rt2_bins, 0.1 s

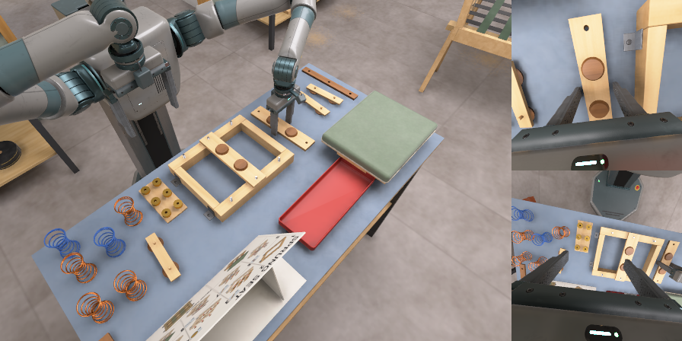R 415 -151 1192, 0 0 -100, 0 100 0, 128. L 501 283 875, 0 0 -100, -1 -100 0, 74. Base. Camera 1018 -389 1771, -41 41 -82, 73 68 -2

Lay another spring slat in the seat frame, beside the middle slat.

0 128 128 128 128 128 128 0 128 128 128 128 128 128 165 128 128 128
